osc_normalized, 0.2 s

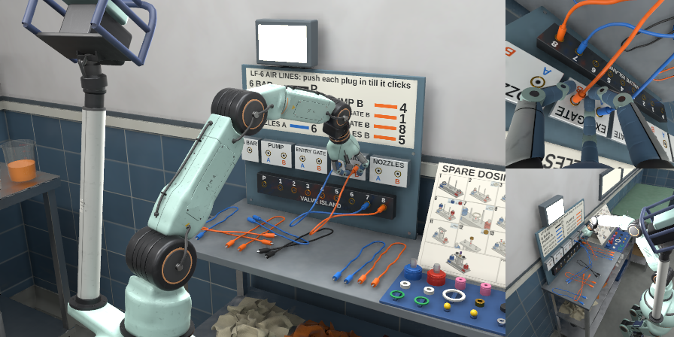R 685 20 1077, 51 15 -84, -29 96 -1, 16, tips 0 -32 146, 6 3 145, -8 4 147. Base. Camera -728 -995 1677, 67 67 -32, 70 -71 -3

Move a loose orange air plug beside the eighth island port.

[-0.004, 0.000, 0.000, 0.004, -0.006, 0.000, 1.00, 0.000, 0.027, 0.000, -0.010, -0.010, 0.005, 0.022, -0.011, -0.002, 0.000, 0.000, 0.000]
